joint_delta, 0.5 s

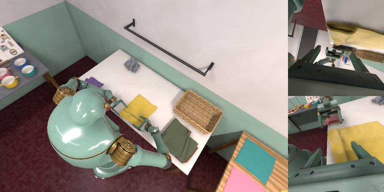R joints 38 45 -82 87 -51 39 -120, 346 -80 76, 0 90 -43, 100 0 1, 94. L joints 38 47 -85 89 -47 38 -122, 333 88 75, 0 -90 -43, 100 0 -1, 94. Torso joints 428. Base. Camera -13 -366 1288, 43 29 -86, 64 -77 6

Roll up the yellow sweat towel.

R494497506493502505489497 L497494501494500500497500 B500500500
